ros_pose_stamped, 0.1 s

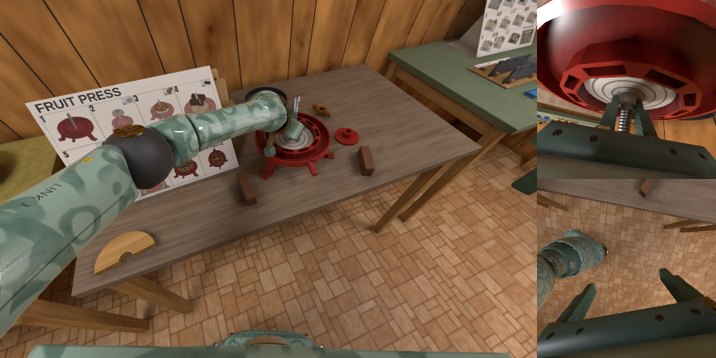R 365 -370 323, 1 1 -100, 70 -71 0, 110. L 694 -70 83, 53 -38 -76, 61 79 2, 26. Base. Camera 157 1 546, 60 1 -80, 1 -100 0
right_pose: {position: {x: 0.3651, y: -0.3705, z: 0.3234}, orientation: {x: -0.925, y: -0.381, z: -0.006, w: 0.001}}
right_gripper: {position: 0.1100}
left_pose: {position: {x: 0.6938, y: -0.0699, z: 0.0835}, orientation: {x: 0.305, y: 0.887, z: -0.101, w: 0.332}}
left_gripper: {position: 0.0257}
base: {forward: 0.0000, left: 0.0000, turn_left: 0.000}

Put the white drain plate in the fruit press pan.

right_pose: {position: {x: 0.3646, y: -0.3705, z: 0.3236}, orientation: {x: -0.925, y: -0.381, z: -0.006, w: 0.001}}
left_pose: {position: {x: 0.6916, y: -0.0716, z: 0.0832}, orientation: {x: 0.307, y: 0.887, z: -0.102, w: 0.330}}
left_gripper: {position: 0.0000}
base: {forward: -0.0001, left: 0.0000, turn_left: 0.000}
